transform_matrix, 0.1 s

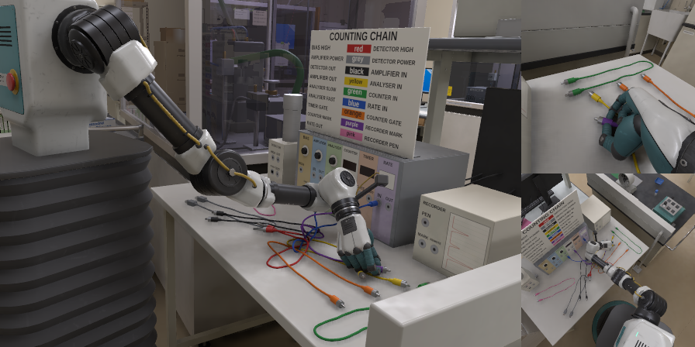R 433 -555 799, 23 -48 -85, -90 -44 0, 1, tips 18 34 106, 19 56 109, 6 44 64, -10 42 58, -22 41 53. Base. Camera -395 -961 1266, 70 66 -27, 69 -72 3
matrix: 0.375 -0.897 0.234 0.433 -0.760 -0.442 -0.477 -0.555 0.531 0.001 -0.847 0.799; gripper: 0.001; thumb: 0.018 0.034 0.106; index: 0.019 0.056 0.109; middle: 0.006 0.044 0.064; ring: -0.010 0.042 0.058; little: -0.022 0.041 0.053
base: 0.000 0.000 0.000

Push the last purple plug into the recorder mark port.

matrix: 0.375 -0.896 0.238 0.433 -0.759 -0.444 -0.476 -0.553 0.532 -0.002 -0.847 0.795; gripper: 0.000; thumb: 0.020 0.051 0.097; index: 0.022 0.040 0.098; middle: 0.006 0.044 0.063; ring: -0.010 0.042 0.056; little: -0.022 0.042 0.051
